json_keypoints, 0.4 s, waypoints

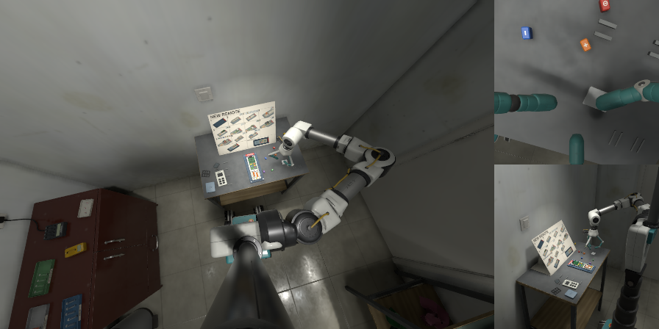R 437 -296 55, 0 0 -100, -8 -100 0, 43, tips 0 -28 168, 24 14 167, -24 14 168. Base. Camera 46 -18 1073, 36 -4 -93, -14 -99 -1
{"arm": {"points": [436.9, -295.6, 175.1, 439.8, -264.2, 55.1, 435.1, -326.8, 55.1], "thumb": [0.0, -28.1, 167.8], "index": [23.8, 14.0, 167.3], "middle": [-24.0, 13.9, 167.5]}, "base": [0.0, 0.0, 0.000]}

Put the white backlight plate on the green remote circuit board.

{"arm": {"points": [430.5, -324.7, 174.5, 429.1, -292.9, 54.6, 432.8, -356.0, 54.5], "thumb": [0.0, -28.4, 167.7], "index": [24.3, 14.2, 167.2], "middle": [-24.4, 14.3, 167.4]}, "base": [-0.1, -0.4, 0.000]}
